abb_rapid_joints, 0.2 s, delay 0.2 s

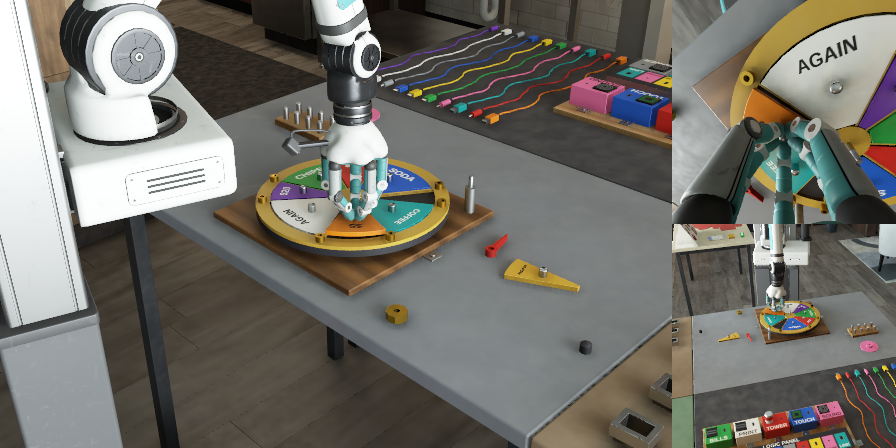R joints -10 28 136 -14 19 -2, 400 37 64, -3 -9 -100, 91 42 -7, 7, tips 0 -12 146, 12 -4 146, 7 9 146, -6 9 146, -11 -4 146. Torso joints 733. Base. Camera -122 -1047 725, 36 79 -50, 91 -42 -2
MoveAbsJ [-9.5,28.3,135.6,-14.1,19.2,-1.9], vmax, fine, tool0;
g_MoveTo 6.9;
Set_thumb [0.0,-12.2,145.7];
Set_index [11.6,-3.8,145.7];
Set_middle [7.1,8.9,145.9];
Set_ring [-6.3,8.8,146.2];
Set_little [-10.6,-3.7,146.4];
Set_torso [733.1];
Set_base [0.0,0.0,0.0];

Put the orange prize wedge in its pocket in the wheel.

MoveAbsJ [-7.3,28.5,136.9,-4.2,15.1,-13.1], vmax, fine, tool0;
g_MoveTo 8.8;
Set_thumb [0.0,-13.2,145.7];
Set_index [12.7,-3.8,145.8];
Set_middle [7.1,9.9,146.0];
Set_ring [-6.3,9.8,146.2];
Set_little [-11.6,-3.7,146.4];
